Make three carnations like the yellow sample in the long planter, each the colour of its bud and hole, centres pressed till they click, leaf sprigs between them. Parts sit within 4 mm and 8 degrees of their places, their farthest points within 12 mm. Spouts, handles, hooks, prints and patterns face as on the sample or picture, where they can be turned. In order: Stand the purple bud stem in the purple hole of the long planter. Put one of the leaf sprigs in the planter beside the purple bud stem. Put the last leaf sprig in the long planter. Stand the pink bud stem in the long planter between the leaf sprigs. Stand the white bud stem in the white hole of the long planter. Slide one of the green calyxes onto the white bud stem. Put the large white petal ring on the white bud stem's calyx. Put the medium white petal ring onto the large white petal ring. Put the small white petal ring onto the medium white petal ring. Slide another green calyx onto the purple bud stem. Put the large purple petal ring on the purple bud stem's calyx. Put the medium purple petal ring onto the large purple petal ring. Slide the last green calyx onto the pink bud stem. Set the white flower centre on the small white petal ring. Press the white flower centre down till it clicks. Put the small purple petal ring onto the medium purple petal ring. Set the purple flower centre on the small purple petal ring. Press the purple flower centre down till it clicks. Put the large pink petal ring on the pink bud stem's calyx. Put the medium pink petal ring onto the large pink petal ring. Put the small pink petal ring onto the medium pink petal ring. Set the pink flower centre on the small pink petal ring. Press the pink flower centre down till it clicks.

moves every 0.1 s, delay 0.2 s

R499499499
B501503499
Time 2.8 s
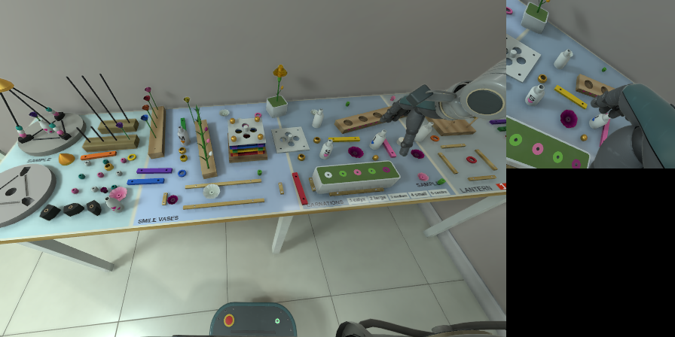C553 R585591347500600500501500600096t515488623i521606624m504606625r487607622l472604602e615522247 E501554

B504511497
B507522493
B511533490
B515542487
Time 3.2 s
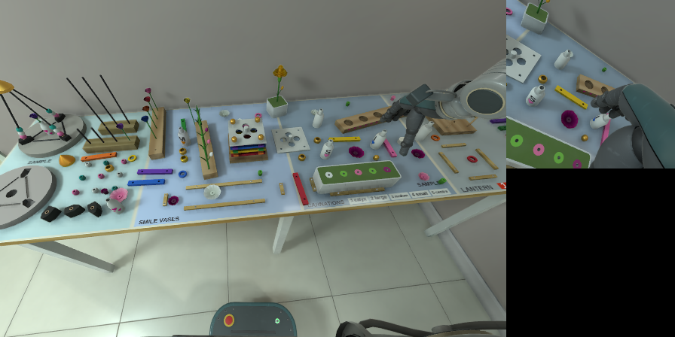C553 R584591347500600499501501600096t515488623i521606624m504606625r487607622l472604602e615521248 E500554

B518550484
B520555482
B521559481
B522561481
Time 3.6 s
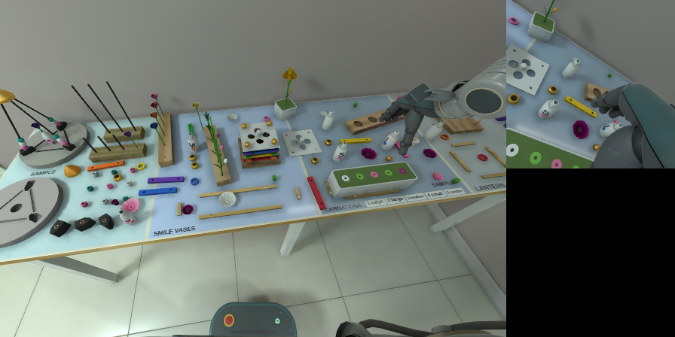C553 R585590347500600499501501600096t515488623i521606624m504606625r487607622l472604602e617521247 E501554

B522562480
B521561481
B520557482
B518551484
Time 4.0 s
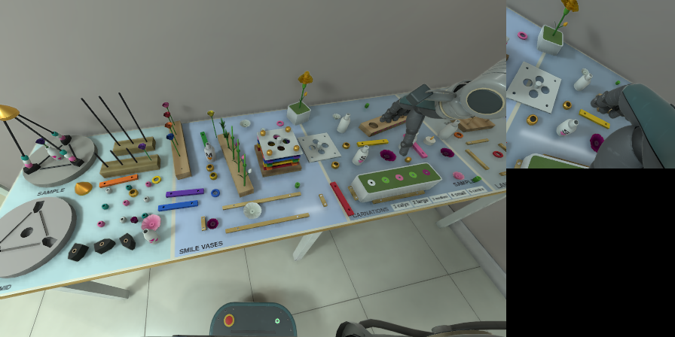C553 R585591347500600499501501600096t515488623i521606624m504606625r487607622l472604602e615522247 E501554

B516544485
B512536488
B509526491
B505516495
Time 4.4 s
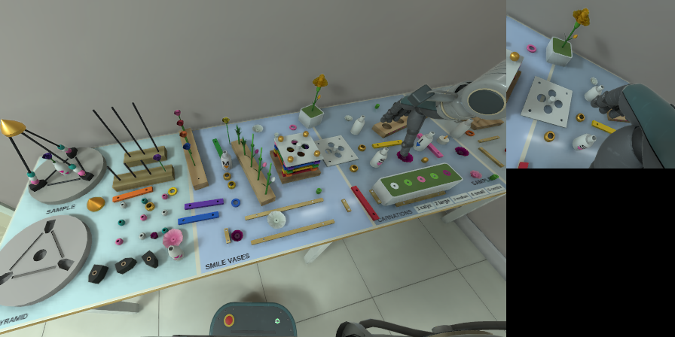C553 R586591346500600499501501600096t515488623i521606624m504606625r487607622l472604602e616522246 E501554

hold
hold
B500500500
E490499
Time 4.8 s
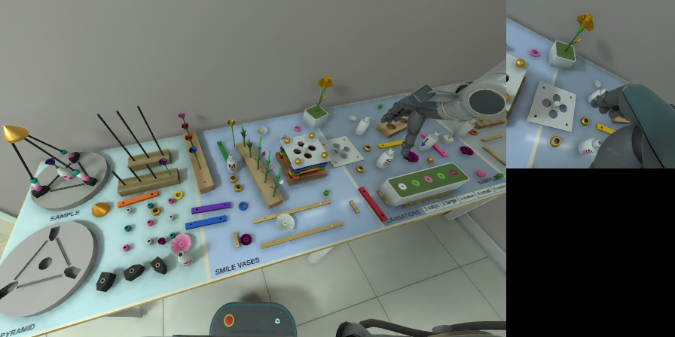C553 R586591346500600499501501600096t515488623i521606624m504606625r487607622l472604602e615522247 E501554

E465495
E432490
E404486
E392485
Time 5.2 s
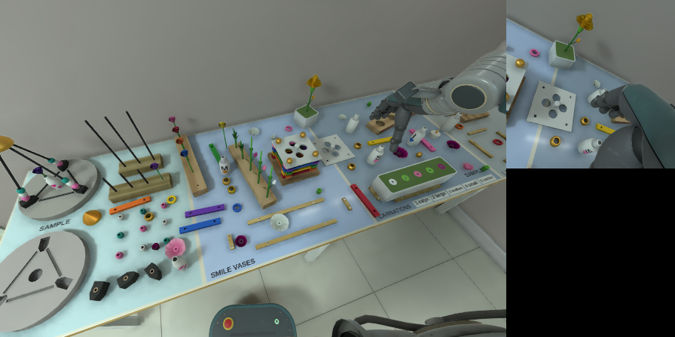C551 R564591360500600499484501599096t515488623i521606624m504606625r487607622l472604602e611522267 E491552

E400486
E427489
hold
hold
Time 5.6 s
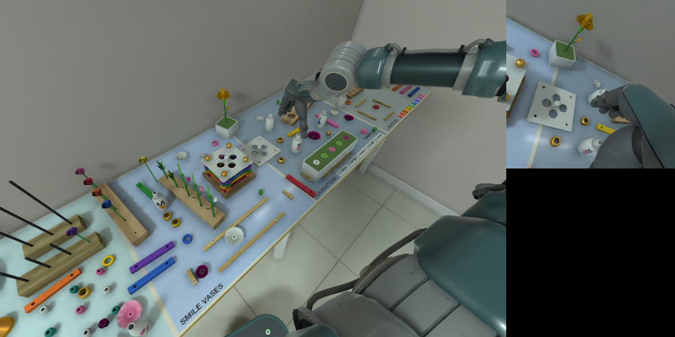C548 R509592376500600500447501585096t515488623i521606624m504606625r487607622l472604602e588523308 E468549

hold
hold
hold
hold
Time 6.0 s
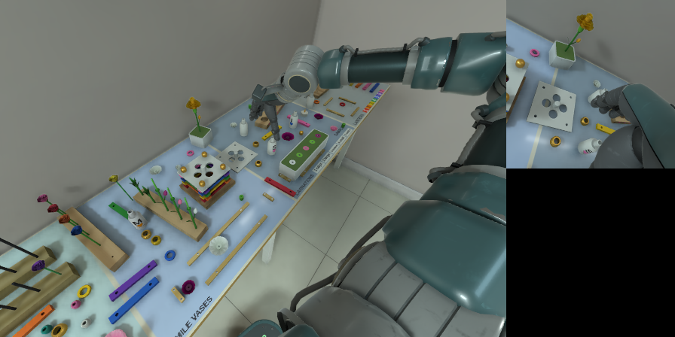C548 R504592376500600500444501583096t515488623i521606624m504606625r487607622l472604602e585523311 E466549

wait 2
R501499499
R504500499500501501500
R507500500
R509500501499501501500e507507496
R510501501499502502500e508508495
R511501501499502503500e510513494
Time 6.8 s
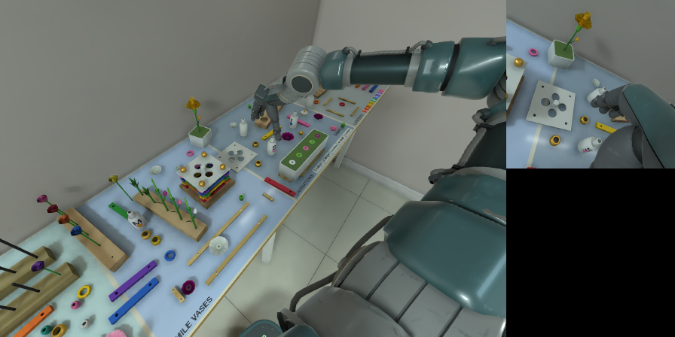C548 R506592377499600499445500583096t515488623i521606624m504606625r487607622l472604602e587526310 E466549

R512503501499502503500e511516494
R511504501498501504500
R509506499497501505500
R507509498497500505500e511527495
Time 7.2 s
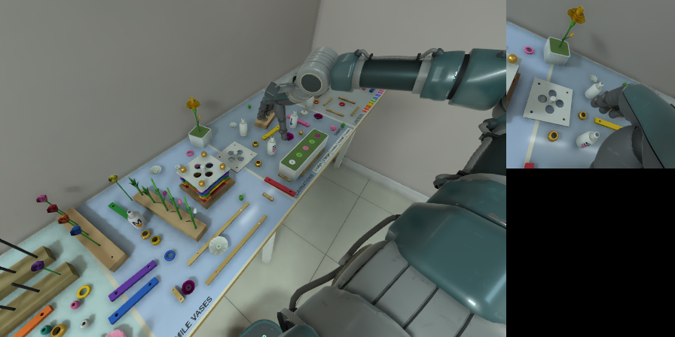C548 R512594378494600497447499585096t515488623i521606624m504606625r487607622l472604602e592532307 E466549

R503510497497499505500e508528497
R497511496497497506500e505529499
R491512496496496507500e502532502
R485512495496495507500
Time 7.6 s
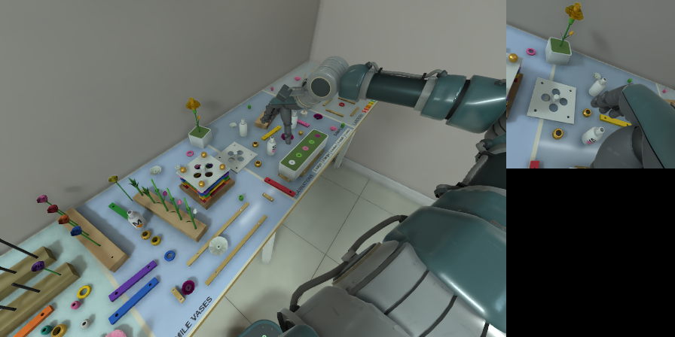C548 R514597377487599492447499585096t515488623i521606624m504606625r487607622l472604602e595543306 E466549

R479512493497493507500e495532508
R471510492498490507500e491530510
R464507490498489507500e485529514
R459504488498487507500e482526516
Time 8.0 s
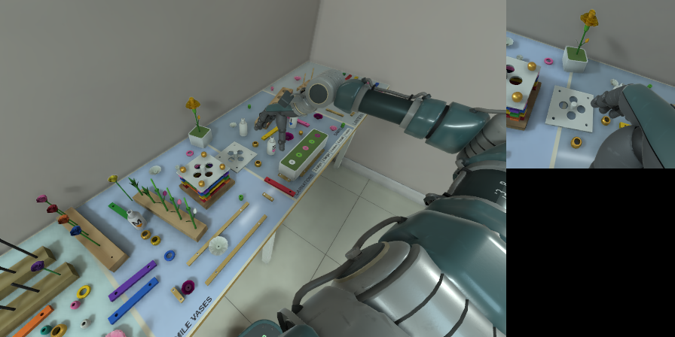C548 R506603375477596486439497579096t515488623i521606624m504606625r487607622l472604602e593557309 E466549

R455501487499486507500e478523518
R452497485500485506500e475518520
R450494482501484505500e472511522
R450491481502483504500e470508522
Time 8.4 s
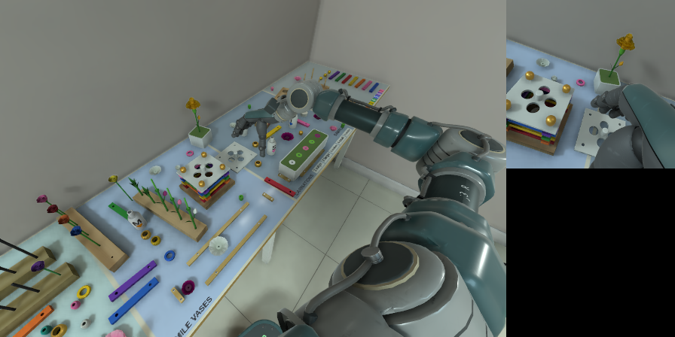C548 R488605370471593478425492566096t515488623i521606624m504606625r487607622l472604602e584568317 E466549

R451489479502483503500e468504522
R453487477503483502500e468498521
R457485476504484501500e470494519
R461484476504484500500e469491518
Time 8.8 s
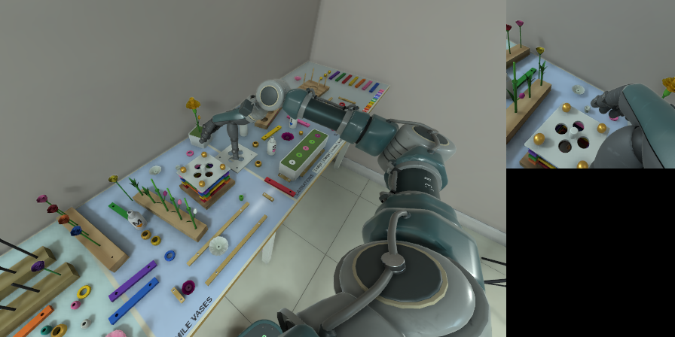C548 R464600361473592472410486541096t515488623i521606624m504606625r487607622l472604602e570569327 E466549

R465484477505484499500e469486517
R469485478505486498500e473483514
R473486479506487498500e473485512
R477486481506488498500e475484510
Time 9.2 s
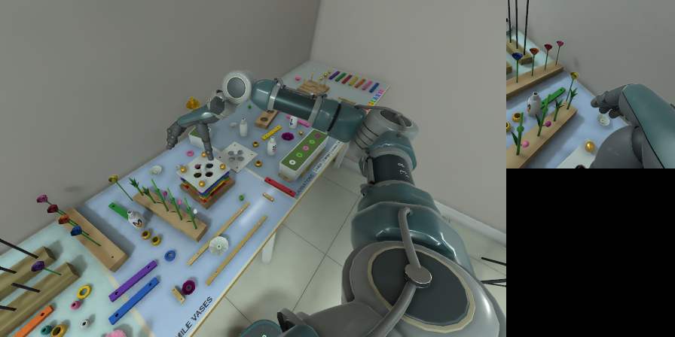C548 R450595353480594473403486521096t515488623i521606624m504606625r487607622l472604602e557563334 E466549

R481488483506489497500e478483508
R484489485505491497500e482482506
R487491488504493498500e486485504
R490492490504494498500e488488503
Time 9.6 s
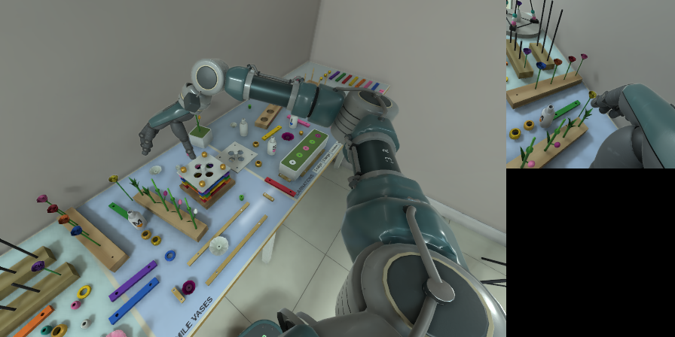C548 R441590346489597478401489502096t515488623i521606624m504606625r487607622l472604602e548556338 E466549

R493494492504495498500e490489503
R495496494503496499500e493493502
R497497495502498499500e497495500
hold
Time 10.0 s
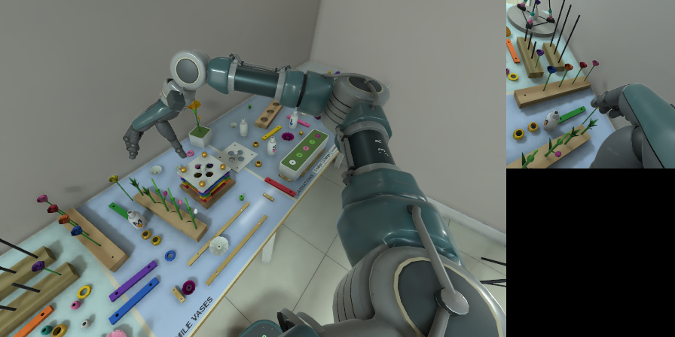C548 R437587343493598483401492493096t515488623i521606624m504606625r487607622l472604602e543551339 E466549

hold
hold
hold
hold
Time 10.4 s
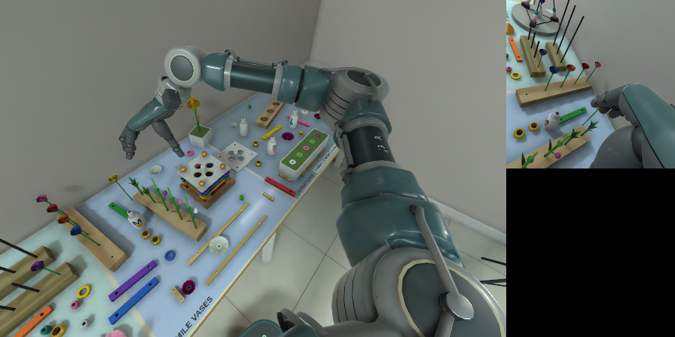C548 R437586342494598484401493492096t515488623i521606624m504606625r487607622l472604602e543549339 E466549

R499499498
R499499497
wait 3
Rm500498500
Ri498500500m500481499r500489501l500498501
Ri496500500m500456485r500458494l502476507
Ri495500500m502444462r502436467l506446496
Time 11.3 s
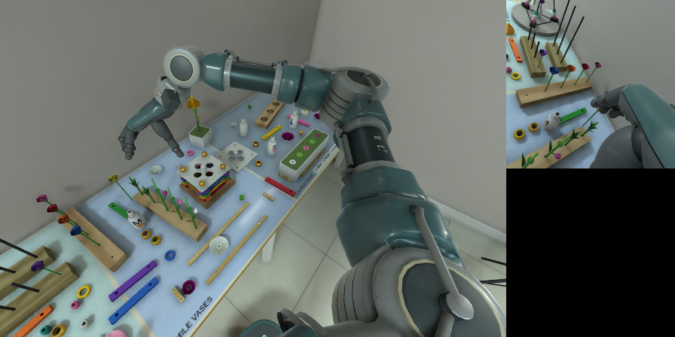C548 R437586342494598484401493492096t515488623i521606624m504605625r487606622l472604602e543549339 E466549

Rm502458456r503448447l507438468
Ri498500500m502481468r502477454l504461454
Rr501497475l502488462
Rm500499493r500500493
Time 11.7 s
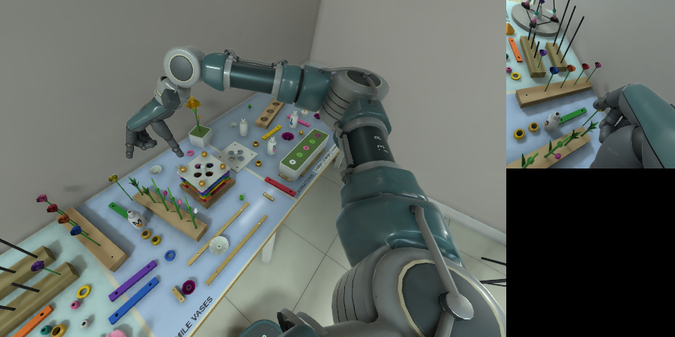C548 R437586342494598484401493492072t515488623i516604624m506546586r490540581l478542588e543549339 E466549

Ri500499500m500500495r500500497
R493500495500499500500t500506501i499494501l500500498
R482500489t500511501i499489501r500500499
R475509485t500512501i500486499
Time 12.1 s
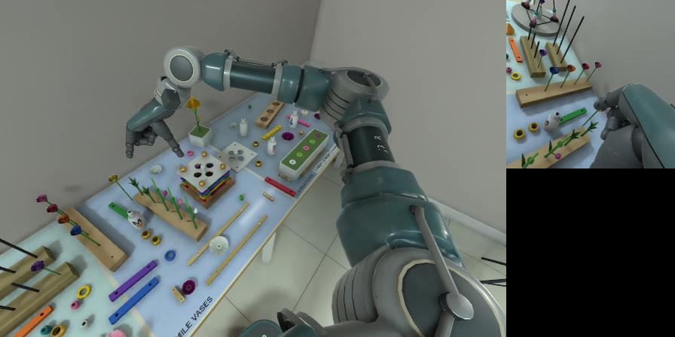C548 R436586341494598483401492491069t515489623i515603624m506544575r490540567l479539561e541550339 E466549

R475522485t500511499i500486493
R481532489t500511494i500487486
R489537493t500513486i501489485e492515500
R495530495t500511484i501490489e495510500
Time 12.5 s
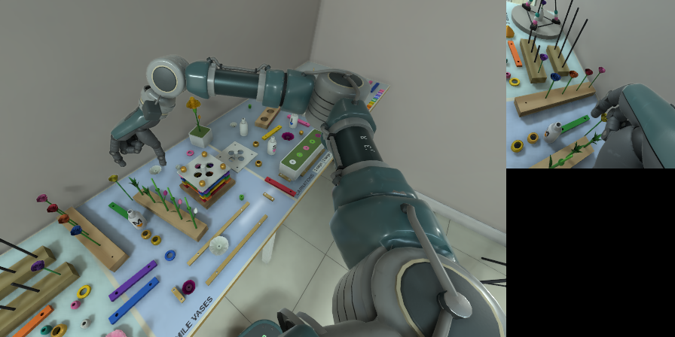C548 R427592337494598483401493491047t515502624i515586621m506544574r490540566l478539560e533553340 E466549

R498515497t501509488i502490496e498506500
Rt501510494i501491499
Rt501510498i500495500
Rt501511499i500495500
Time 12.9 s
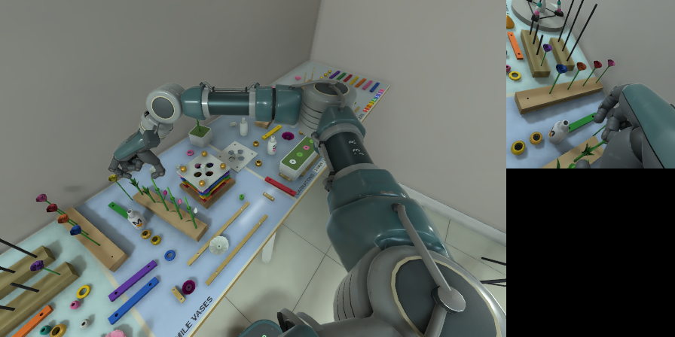C548 R425602335494598483401493491024t516518607i517571608m506544574r490540566l478539560e532555340 E466549

Rt500498499i501498499m500500499r500500499l501500499
Rt499494500i500499500m501500500r500500499l501500500
Rt500498500i500498500m500500501r500501500
Rt501505500m500500501r500500501
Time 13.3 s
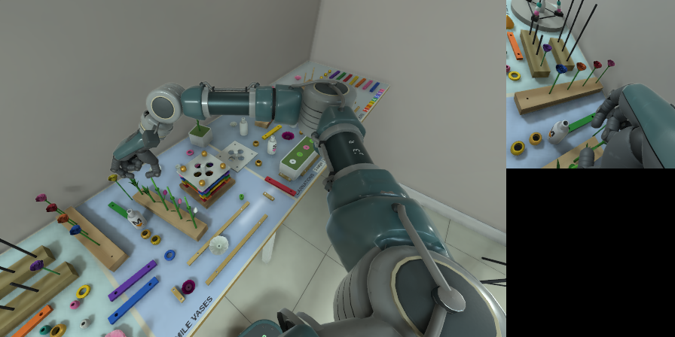C548 R425602335494598483401493491016t517524606i517567608m506544574r490540566l479539560e532555340 E466549

R500500498t500501499i500498499m499500500r500500501l500500499
Rt500500499i500497499m500500498r500500498l500500498
Rt500499500i500499500m500501500r500500499l500500499
R502507503t501504501m500500501r500500501l500500501
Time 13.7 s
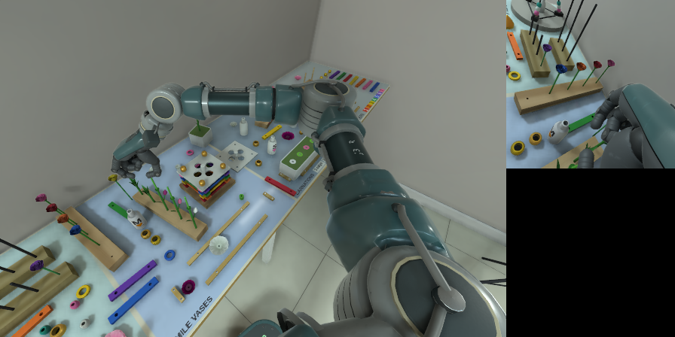C548 R425602335494598483401493491016t517524606i518565607m506543574r490540566l479539559e532555340 E466549

R506519509500499500500m500500501r500500501
R506531509t500503500
R503537504i500498499m500500499r500500499l500500499
R500537499t500502500i500501500m500501500r499500500l501500500
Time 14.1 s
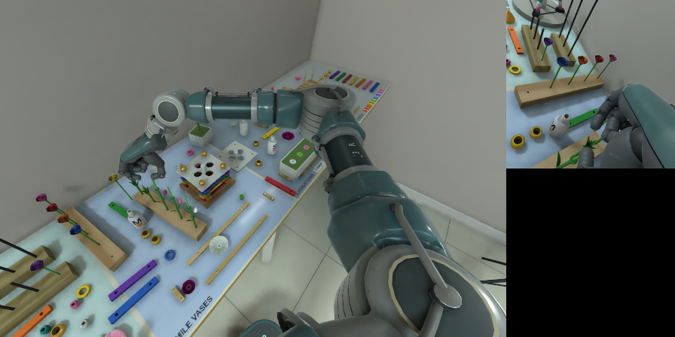C548 R427612339494598483401493490012t517527607i517565608m506543574r490540566l479539560e533559340 E466549

R499532498i500501500m500500501r500500501e498513498
R500522498t500501500i500501500m500500501r500500501
R500510498
R500503499
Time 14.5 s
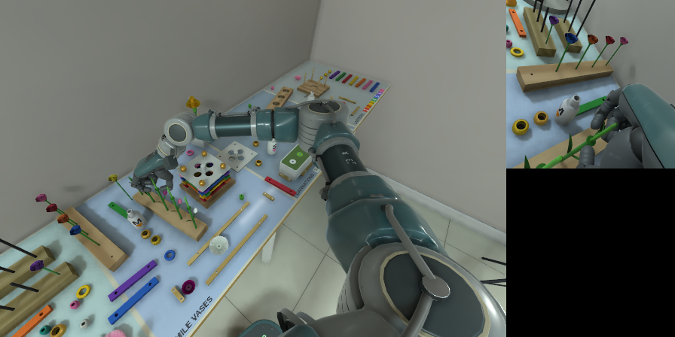C548 R427623338494598483401493490011t517529607i518566608m506544575r490540567l479539560e533566339 E466549

hold
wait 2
R500498498t500505500i500495500
R501497499
hold
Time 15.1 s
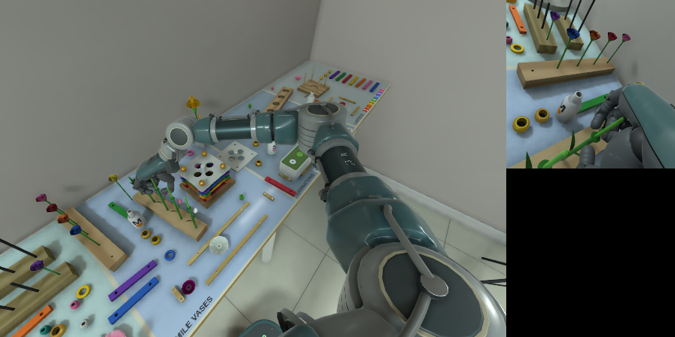C548 R427624339494598483401493490010t517530606i518565608m506543574r490540567l479539560e533566339 E466549

Ri500495500
R499500498i500495500
Rt500501500
R500501498t500502500i500495500
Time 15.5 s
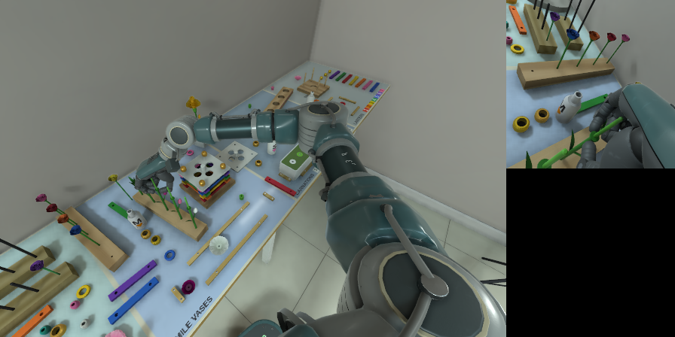C548 R427624339494598483401492490002t517534606i518559608m506543574r490540567l479539560e533566339 E466549

Rt500503500i500495500
R500500499t500503500i500495500
Rt500501500i500498500
R500499499t500500499i500498499m500500499r500500498l500500499
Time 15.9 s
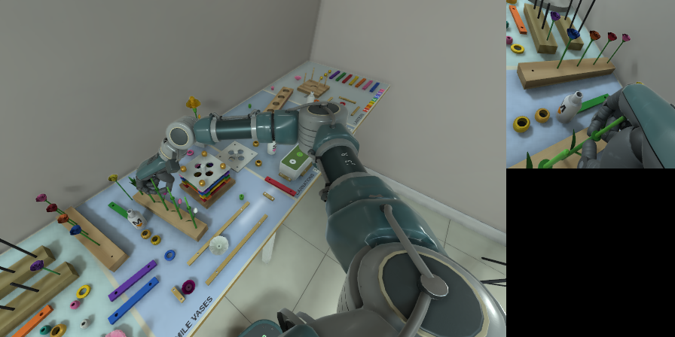C548 R427624339494598483401492490000t517536607i519554609m506543574r490540567l479539560e533566339 E466549

R500496499m500500497r500500497l500500498
R500491499t501502498i501497498
R500485499t501503499m500500497r500501498l500500498
R501477499r500501498l500501498
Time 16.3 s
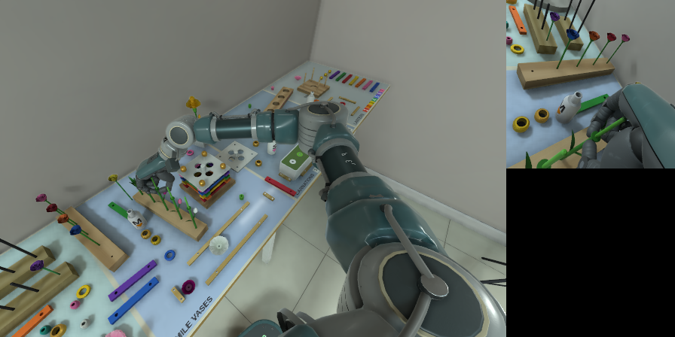C548 R427623339494598483401493490000t517535606i519553608m506543572r490540564l479539558e533565339 E466549

R501469500500501500500
R502458501500506500500t500502499e508477502
R503449502500511500500
R507446505500514499500
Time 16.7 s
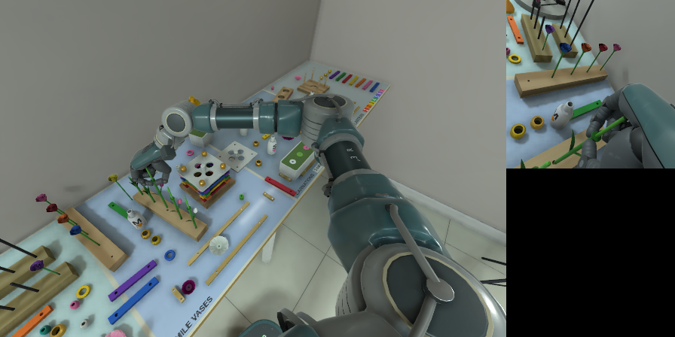C548 R428609340493598483400492494000t518536606i519553608m506543570r490541562l479540556e535559340 E466549

R511447511500515499500
R517452517501514500500
R522457522501514500500e520479496
R528464528500514499500e524481494
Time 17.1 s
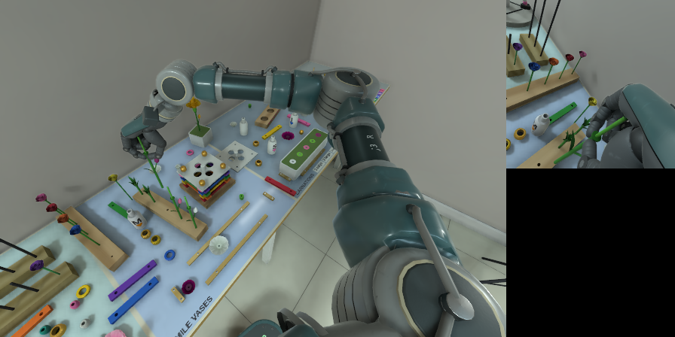C548 R432587345490598486401493515000t517536606i519553608m506543570r490541562l479540556e542547339 E466549

R532472532500514499500
R536482534500514499500
R539488534500514500500
R541496534501514500500
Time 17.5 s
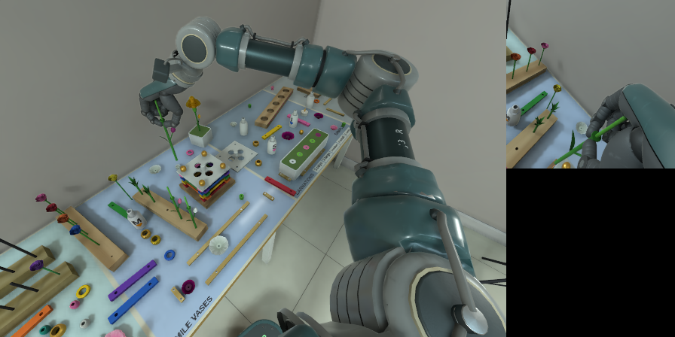C548 R448574361488599488408494539000t517536606i519553608m506543570r490541562l479540556e552542336 E466549

R542501533501514499500e527503490
R542506532500514499500e526502489
R542509531500514499500
R542512529501514499500
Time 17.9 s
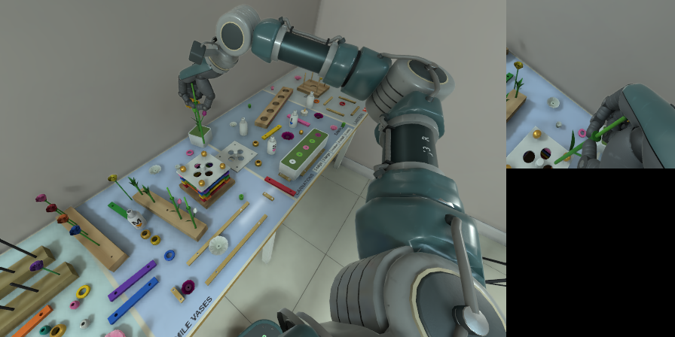C548 R465575374487599491417494555000t517536606i519553608m506543570r490541562l479540556e565543332 E466549

R543515528501514499500
R543516527500514499500
R543517527500514499500
R543517526500514500500
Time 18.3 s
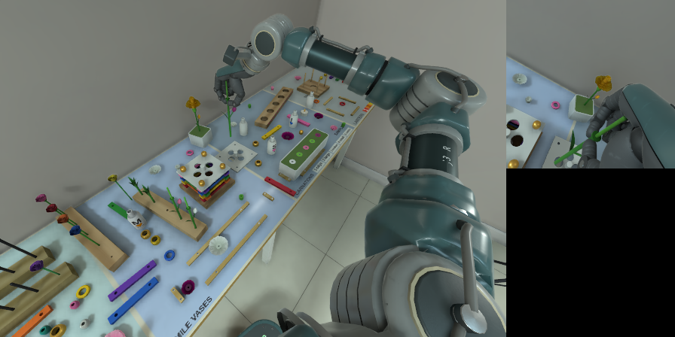C548 R486582389486599494432495573000t517536606i519553608m506543570r490541562l479540556e574547326 E466549

R544518525500515500500
R544518524501515499500
R544517523501514499500e512502490
R545517522500514499500e510501490
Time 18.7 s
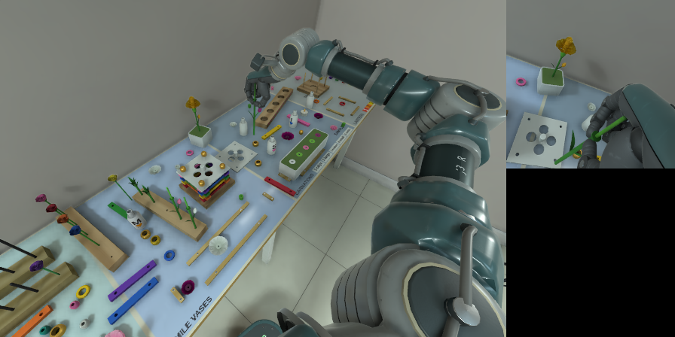C548 R505590400485599497450495586000t517536606i519553608m506543570r490541562l479540556e581550321 E466549

R546516522500514499500e509502492
R547515521500514499500
R547513520500514499500
R548512519501514499500
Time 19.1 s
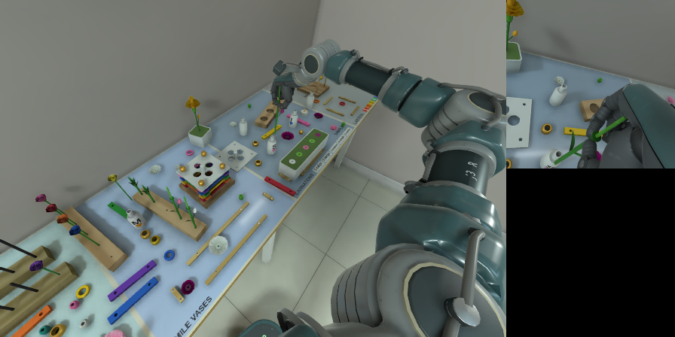C548 R526597410486599499469496595000t517536606i519553608m506543570r490541562l479540556e585550318 E466549

R549509518501514500500
R550507516500515500500
R551505515500515499500
R552504514500514499500
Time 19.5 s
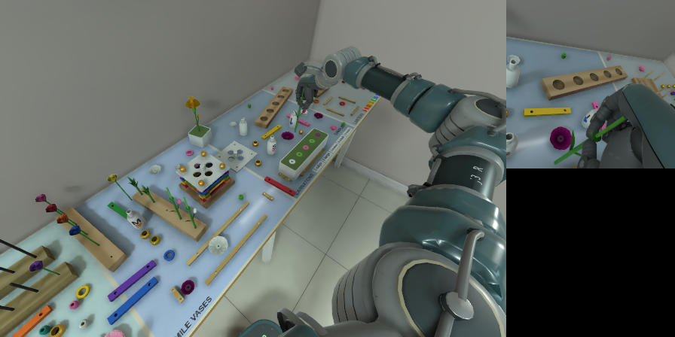C548 R545601417486599502488496599000t517536606i519553608m506543570r490541562l479540556e587551316 E466549

R548503512500513499500
R529504507500508499500
R509507501
R499506498
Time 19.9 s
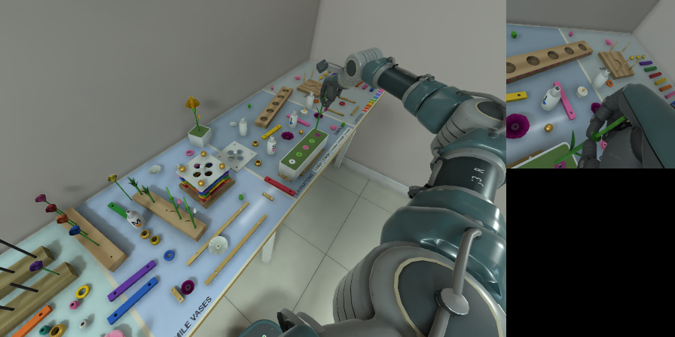C548 R564604423488599504505497600000t517536606i519553608m506543570r490541562l479540556e587552315 E466549

R498503498501500500500
hold
R500500498
hold
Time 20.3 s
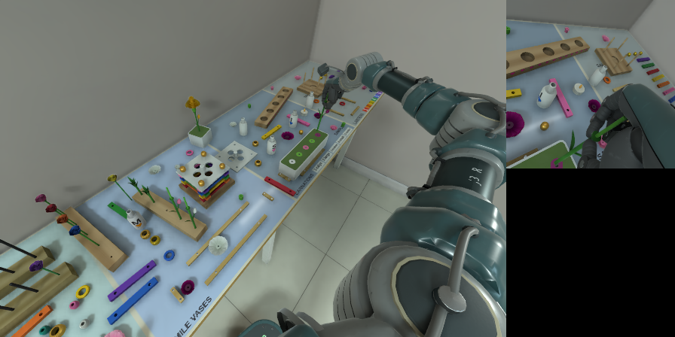C548 R564606423488599505505496600000t517536606i519553608m506543570r490541562l479540556e587552315 E466549

hold
hold
hold
R499498497
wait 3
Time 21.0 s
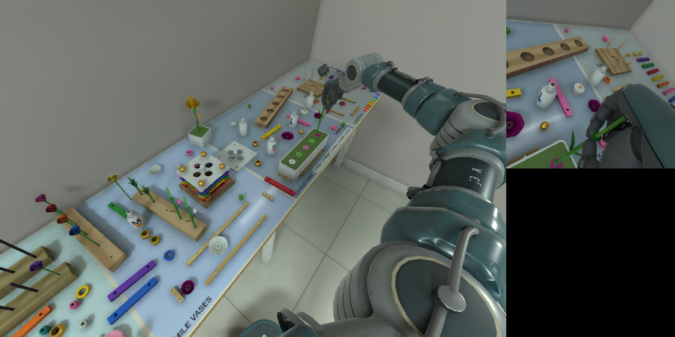C548 R564606423488599505505496600000t517536606i519553608m506543570r490541562l479540556e587552315 E466549

R502505499501501499500
R504510499502501498500
R503508498502501498500
hold
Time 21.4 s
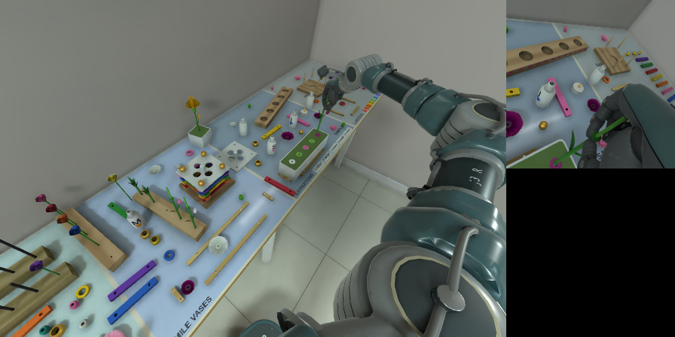C548 R566608423490599506506495600000t517536606i519553608m506543570r490541562l479540556e588553315 E466549

hold
hold
R500503499
R501507500
R500510499
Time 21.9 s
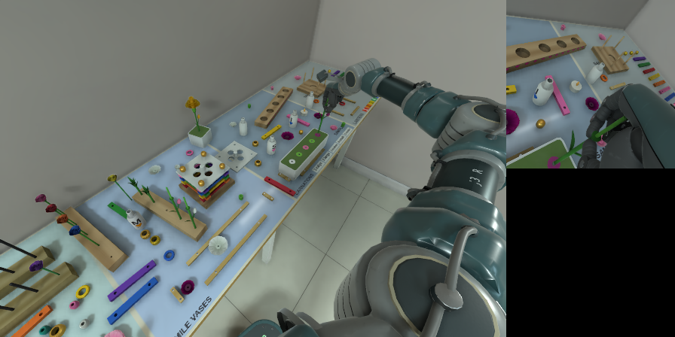C548 R566609423490599507507494600000t517536606i519553608m506543570r490541562l479540556e588553315 E466549

R500509498
R500505498
hold
hold
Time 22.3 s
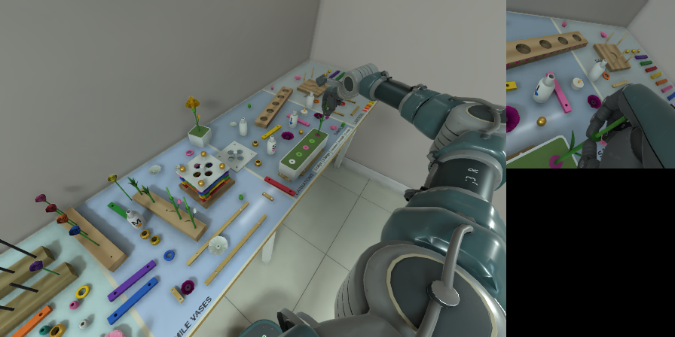C548 R566613423490599507507494600000t517536606i519553608m506543570r490541562l479540556e587553315 E466549

hold
R499508498t501501500i500499500
R499517498t500501500i500499500
R499517498t500499500i500501500e496501505
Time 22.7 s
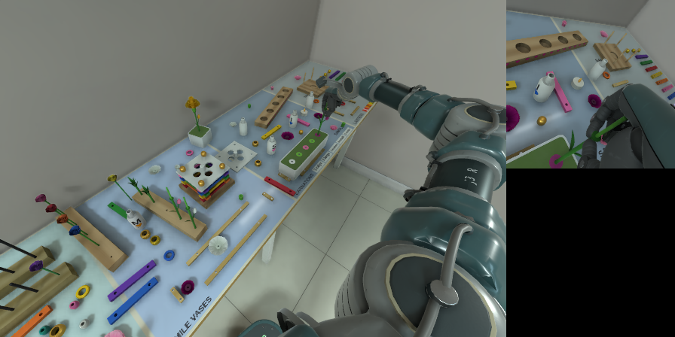C548 R566616423490599507507494600000t518536606i519553608m506543570r490541562l479540556e587554316 E466549

R499511498t500498500i500502500
R499504498t500497500i500503499
Rt500497500i500503500
R500497498t500492500i499510500m500500502r500500501l500500501
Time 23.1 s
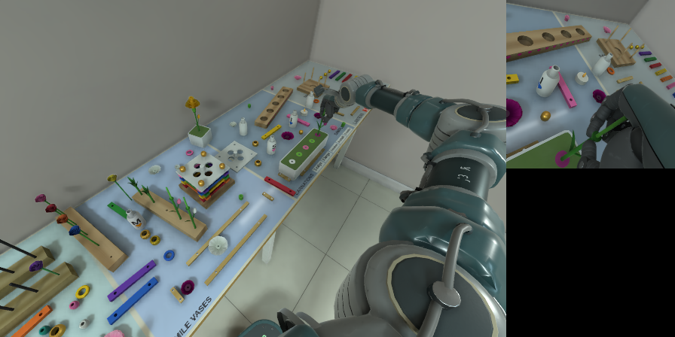C548 R566621423490599507507494600000t518534606i519555608m506543570r490541562l479540556e586554316 E466549

R499492498t499492500i498512500m500500503r500500502l500500502
R499475498t499495500l500499503
R499459498t500499500m500500502r500500502
R500451497
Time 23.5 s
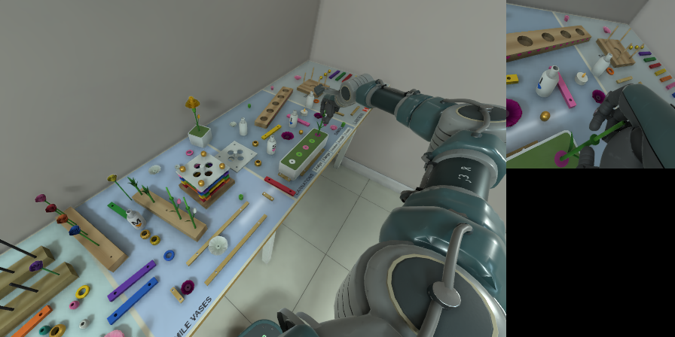C548 R566616423490599507507494600014t517526606i518567608m506543573r490541564l478540558e587553316 E466549

R496454497r500499501
R476473493r500499501
R456493489
R447503486500500499500
